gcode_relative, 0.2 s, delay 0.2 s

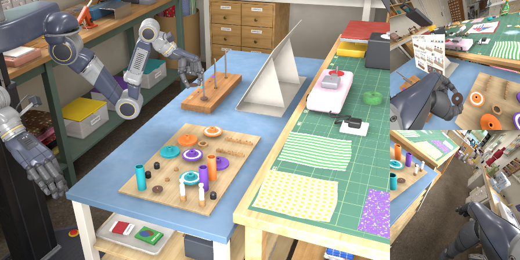R 457 -258 173, 0 0 -100, 100 0 0, 96, tips 15 -12 123, 21 106 124, 4 106 125, -13 107 122, -28 104 102. L 481 400 190, 29 -18 -94, -51 -86 0, 15, tips 15 -25 124, 16 -66 125, 7 -45 63, -10 -42 56, -22 -42 51. Base. Camera 1282 -827 808, -48 73 -48, 85 53 -5

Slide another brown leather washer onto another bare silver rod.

T1 G91 G1 X0.0 Y0.4 Z0.1
T2 G91 G1 X-13.2 Y45.2 Z3.8 A0.0 B0.0 C0.0 S0.2
